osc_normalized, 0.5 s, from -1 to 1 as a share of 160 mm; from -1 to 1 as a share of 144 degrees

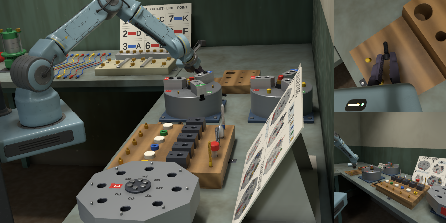R 774 125 58, 63 29 -72, 46 -89 5, 15. Base. Camera -165 -1643 622, 37 86 -35, 90 -43 -9

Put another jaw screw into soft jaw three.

[-0.248, -0.487, 0.287, -0.160, 0.105, 0.049, 1.00, 0.000, 0.000, 0.000]
